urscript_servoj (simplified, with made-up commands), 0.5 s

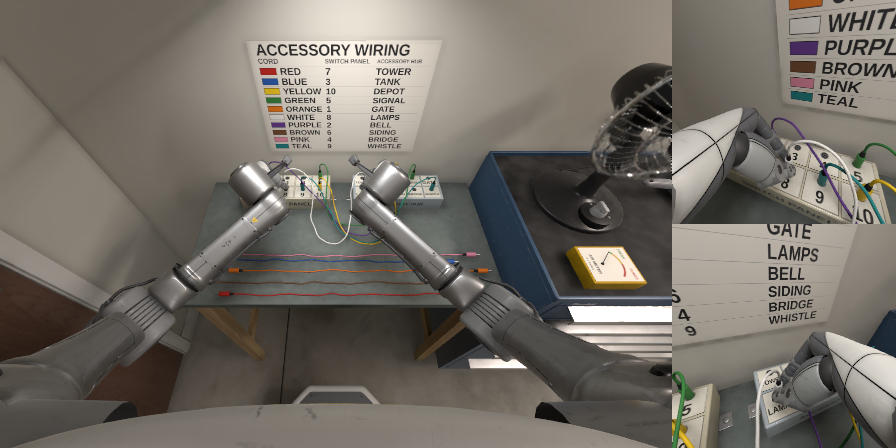R joints 28 14 -38 88 -8 -70 97, 719 -88 81, 32 39 -86, 78 -62 0, 1, tips 16 38 135, 17 60 137, 7 49 68, -11 47 60. L joints 26 23 -37 92 -1 -67 97, 717 159 80, 31 -40 -86, -79 -62 0, 0, tips 17 -40 135, 17 -62 136, 7 -49 67, -11 -46 60. Torso joints 854. Base. Head 0 54. Camera 127 1 703, 58 0 -81, 0 -100 0
right: servoj([0.4903, 0.2375, -0.6601, 1.5322, -0.1383, -1.2198, 1.6987])
right: rq_move(253)
right: set_thumb([0.016, 0.038, 0.135])
right: set_index([0.017, 0.060, 0.137])
right: set_middle([0.007, 0.049, 0.068])
right: set_ring([-0.011, 0.047, 0.060])
left: servoj([0.4580, 0.4008, -0.6514, 1.6105, -0.0187, -1.1695, 1.6894])
left: rq_move(255)
left: set_thumb([0.017, -0.040, 0.135])
left: set_index([0.017, -0.062, 0.136])
left: set_middle([0.007, -0.049, 0.067])
left: set_ring([-0.011, -0.046, 0.060])
set_torso([0.854])
set_base([0.000, 0.000, 0.0000])
set_head([0.0016, 0.9485])

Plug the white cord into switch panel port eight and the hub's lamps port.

right: servoj([0.4917, 0.2372, -0.6594, 1.5229, -0.1337, -1.2124, 1.6985])
right: rq_move(254)
right: set_thumb([0.019, 0.060, 0.128])
right: set_index([0.021, 0.039, 0.128])
left: servoj([0.4590, 0.3999, -0.6522, 1.6059, -0.0174, -1.1679, 1.6892])
left: set_thumb([0.020, -0.057, 0.128])
left: set_index([0.020, -0.045, 0.129])
set_base([0.000, 0.000, -0.0002])
set_head([0.0043, 0.9480])
